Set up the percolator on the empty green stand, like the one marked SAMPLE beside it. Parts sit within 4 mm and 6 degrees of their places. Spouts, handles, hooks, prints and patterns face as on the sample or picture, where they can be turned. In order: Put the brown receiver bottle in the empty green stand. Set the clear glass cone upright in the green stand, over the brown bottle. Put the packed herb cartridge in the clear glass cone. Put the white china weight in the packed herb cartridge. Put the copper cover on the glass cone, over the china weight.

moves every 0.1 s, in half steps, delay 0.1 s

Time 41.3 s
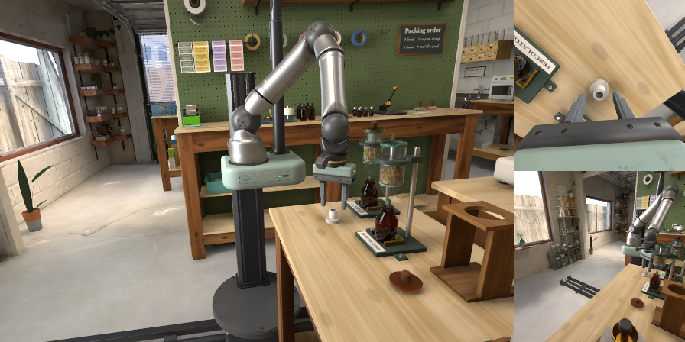C516 R555589449500600500416500554050e557463509

R500520500
hold
hold
R500500500498500501460
R500500500498500501460
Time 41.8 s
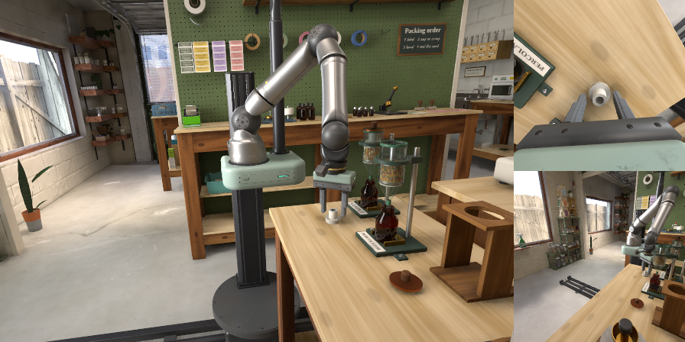C516 R555593449500600500416500554050e558465507

R500500500500500500460
hold
R500498500
R502488499
R498472494
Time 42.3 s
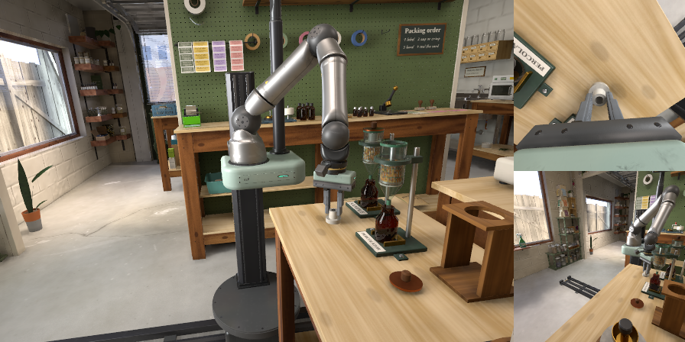C516 R555593449500600500416500554025e558465507

R491450482e487482516
R486430471
R483416463
R479408457
R486404457e472474509
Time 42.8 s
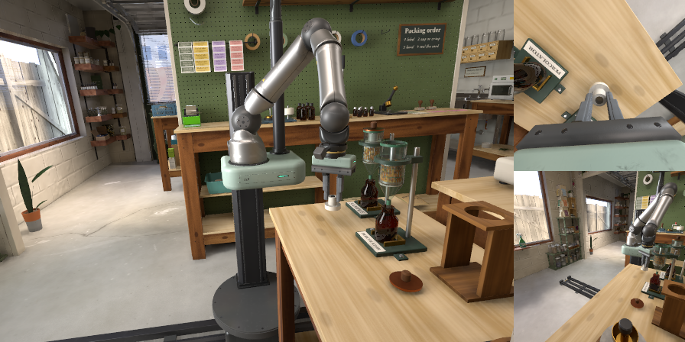C516 R553578443500600500416500554025e553459511

R495402460e478478510
R506402465e479480511
R514400470e479484511
R525400476e483488511
R535402480e488490508
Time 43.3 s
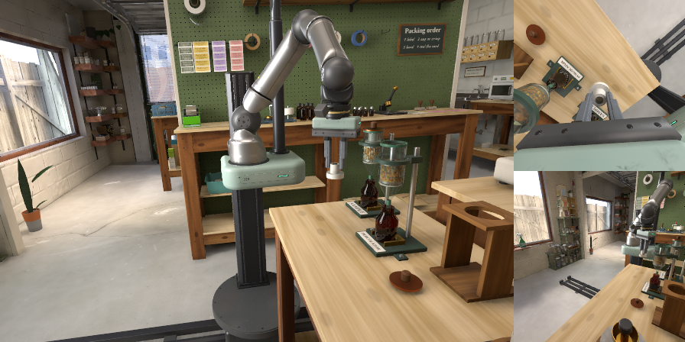C516 R552550432500600500416500554025e546453514

R542406480e496496501
R550412477e505504492
R559426466
R565444457
R567474449502498499500
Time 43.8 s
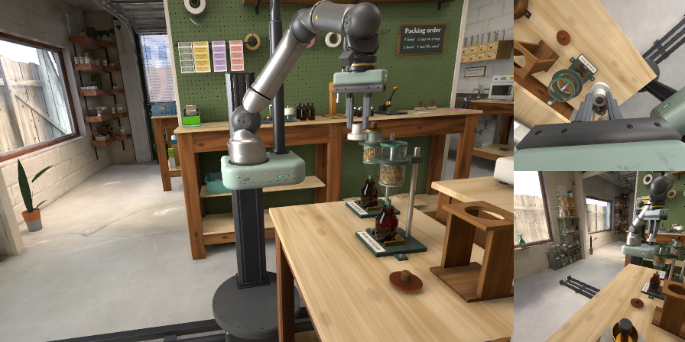C516 R565525426500600500416500554025e546453513

R563502447
R546514458
R529514474
R512506490
hold
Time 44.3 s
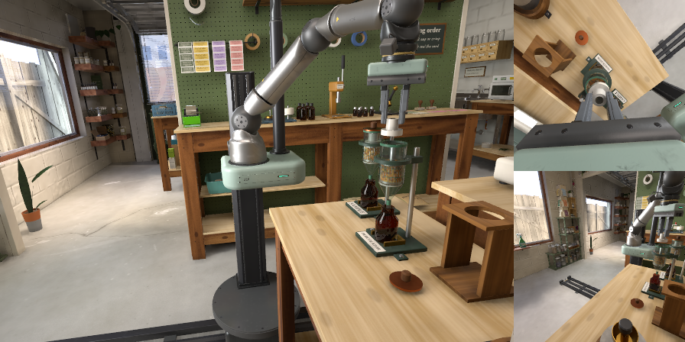C516 R579524414500600501415500553025e553462500

R501500502
hold
R500500500
hold
R500506500
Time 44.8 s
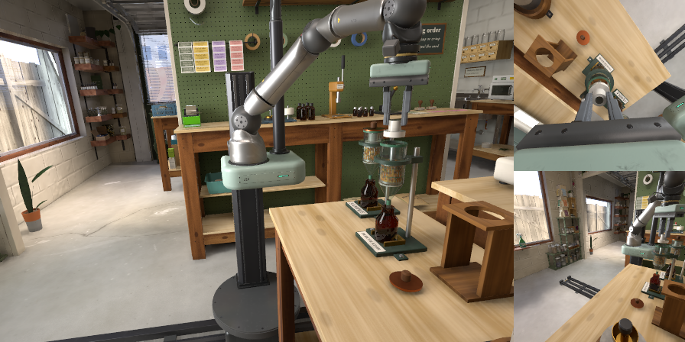C516 R579524414500600500415500553025e553463500

R502518499
R503532501
R501542502
R500546500e517514503
R500546500
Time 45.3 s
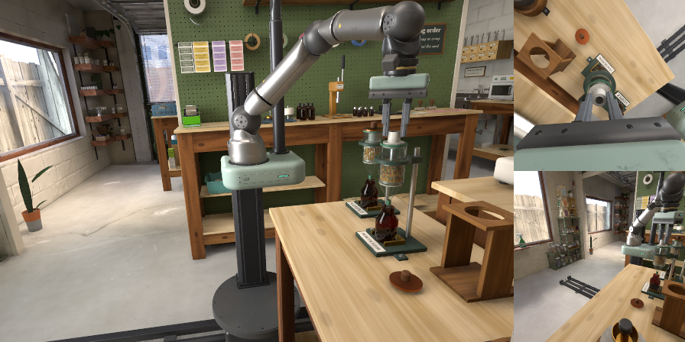C516 R580532414500600501415500553025e554464500

R500540500
R500526500
R500514500
R500506500
hold
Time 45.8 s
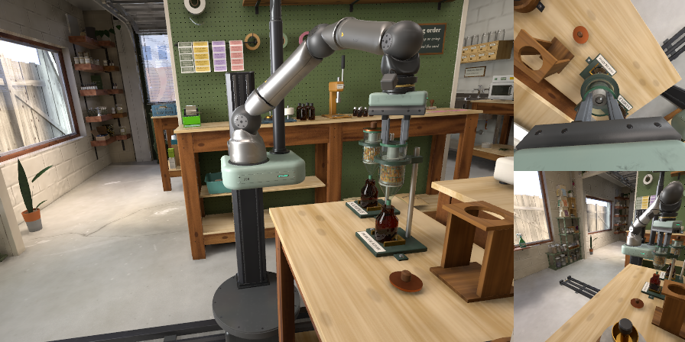C516 R580539414500600500415500553025e557467500

hold
R500500500
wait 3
R500500500500500500510
hold
R500500500500500500497
hold
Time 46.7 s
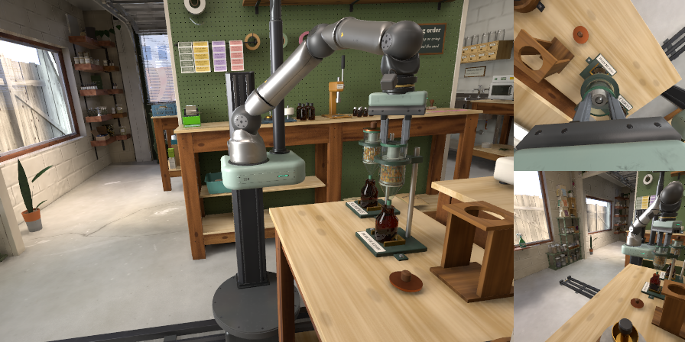C516 R580539414501600500415500553029e557466500

hold
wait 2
R500488500
R499474498
R498458497500498500500
R499448491498494501500
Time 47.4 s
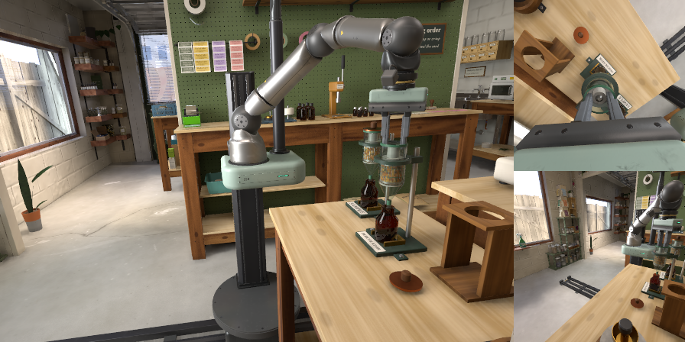C516 R580537414500600500415500553026e556466500

R495454467496482501500
R489474443494472499500
R479504435494468499500
R472526439493466497506
R470540450492464498500e495514470
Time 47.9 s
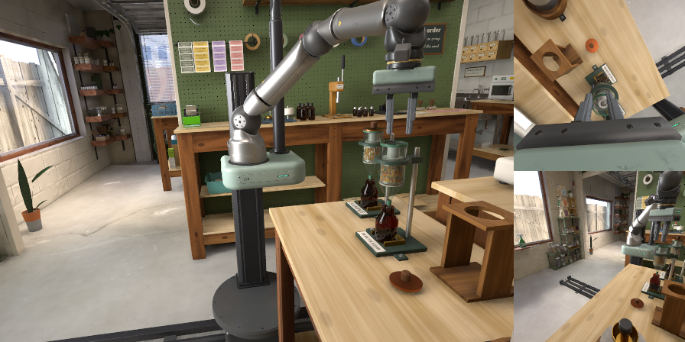C516 R577528403501600497407502536026e552466492

R469548456492464498506
R471548464493464500500
R469548463493464500506
R470546462492466498500
R473546463492466498500
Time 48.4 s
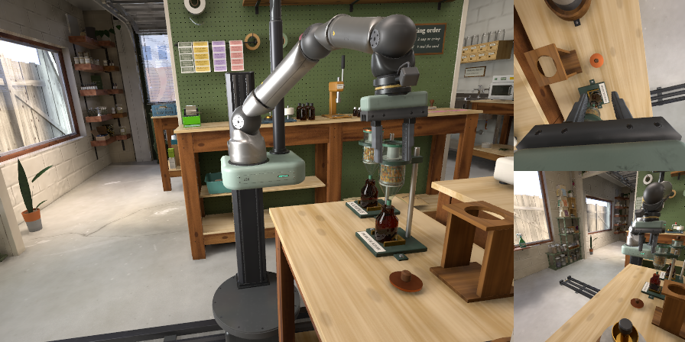C516 R569541391504599491400504502044e550469484

R483550466492464498500
R496558472493464500500
R504562476493464500500
R509562480492464498500e503522479
R511566483492466498500
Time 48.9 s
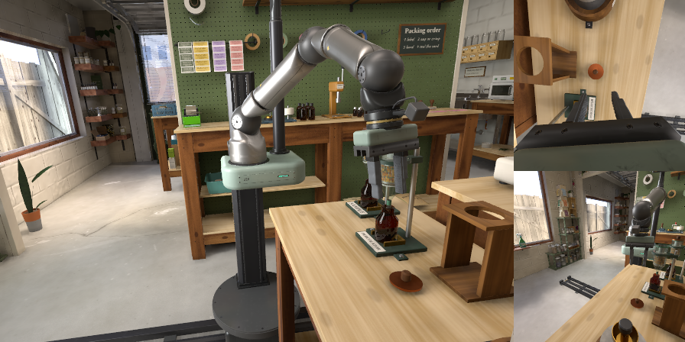C516 R565556382509599486405504468044e547473477

R513568484492466498500
R513570484493464500500
R515570486493464500500
R516570487493468497500
R513562487493474497500
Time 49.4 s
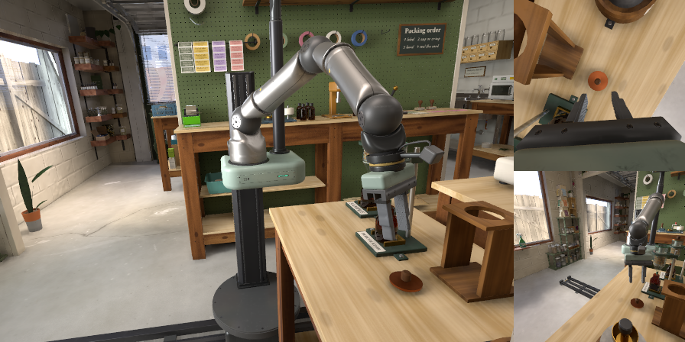C516 R569575378515597484422502438044e547480469

R509546492494480499500
R507530496497488499500
R503512498
hold
R501500502500500500500
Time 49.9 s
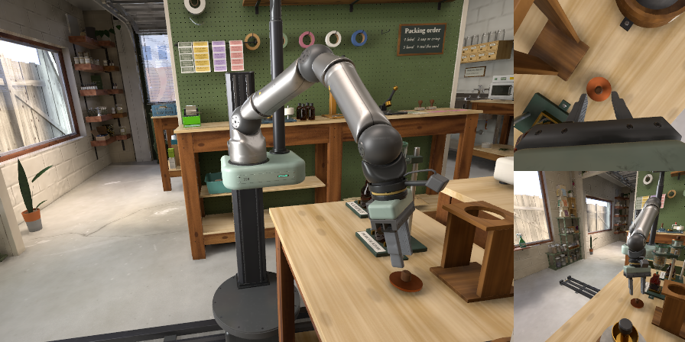C516 R571586376519597483433500426044e545486464

R500500500
R500502500
R503512498
R504524495e510522493
R507534493
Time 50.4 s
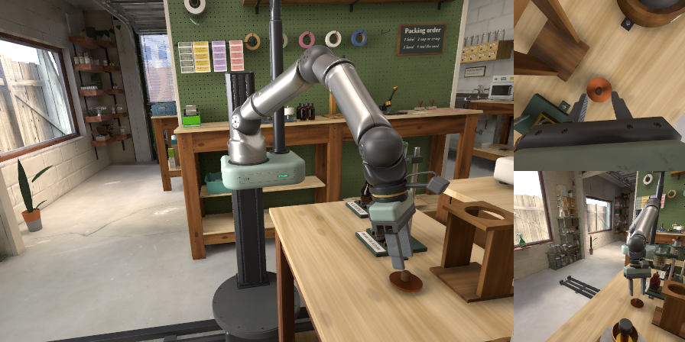C516 R572588376519597483433500426044e545487464

R510536493500498500500
R506530494
R505520497
R503510501
hold
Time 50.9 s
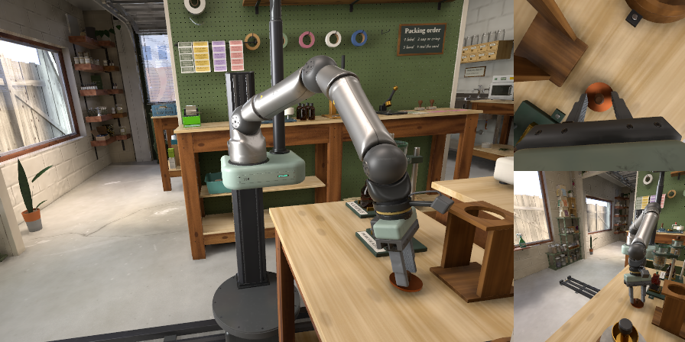C516 R573595374519597483433500425044e547493461

R500500500
R500500500500500500460
R500500500500500500460
R500500500500500500470
hold
